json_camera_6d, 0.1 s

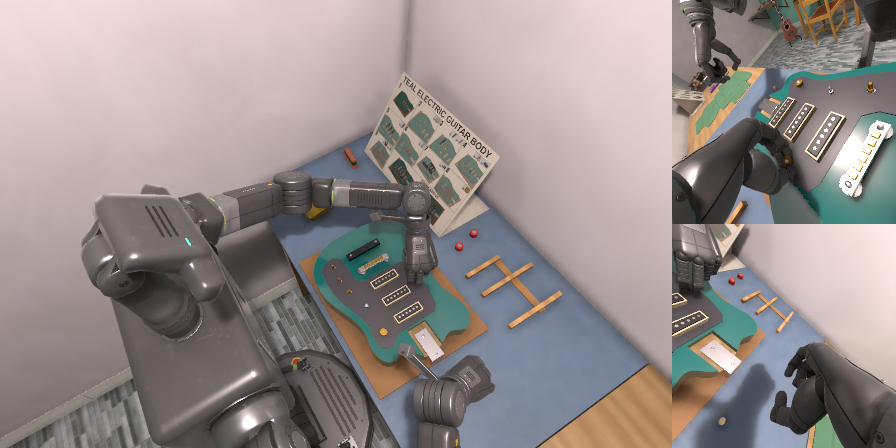R 263 335 871, 8 54 84, 81 -53 26, 12, tips 18 28 106, 17 66 107, 7 44 74, -10 40 66, -21 39 60. L 203 132 1091, 8 54 84, -8 -84 54, 8, tips 16 -36 123, 23 -60 124, 5 -57 124, -11 -43 56, -22 -41 51. Base. Camera 1890, -9 -54 -84
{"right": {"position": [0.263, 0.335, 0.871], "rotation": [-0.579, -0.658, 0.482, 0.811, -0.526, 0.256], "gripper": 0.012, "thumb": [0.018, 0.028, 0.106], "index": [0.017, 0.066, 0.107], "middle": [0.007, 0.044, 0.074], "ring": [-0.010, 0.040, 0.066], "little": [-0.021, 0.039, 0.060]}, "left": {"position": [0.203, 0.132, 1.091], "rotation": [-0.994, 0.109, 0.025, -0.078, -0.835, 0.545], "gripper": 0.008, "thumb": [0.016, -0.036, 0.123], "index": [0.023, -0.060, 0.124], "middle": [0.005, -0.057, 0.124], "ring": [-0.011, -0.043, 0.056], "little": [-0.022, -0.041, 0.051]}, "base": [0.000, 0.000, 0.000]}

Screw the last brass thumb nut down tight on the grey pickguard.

{"right": {"position": [0.262, 0.335, 0.871], "rotation": [-0.579, -0.658, 0.481, 0.811, -0.526, 0.256], "gripper": 0.012, "thumb": [0.018, 0.028, 0.106], "index": [0.017, 0.066, 0.107], "middle": [0.007, 0.044, 0.074], "ring": [-0.010, 0.041, 0.065], "little": [-0.021, 0.040, 0.059]}, "left": {"position": [0.202, 0.133, 1.090], "rotation": [-0.993, -0.018, 0.117, 0.078, -0.841, 0.536], "gripper": 0.000, "thumb": [0.013, -0.054, 0.116], "index": [0.022, -0.053, 0.121], "middle": [0.005, -0.051, 0.121], "ring": [-0.011, -0.043, 0.056], "little": [-0.022, -0.042, 0.052]}, "base": [0.000, 0.000, 0.000]}
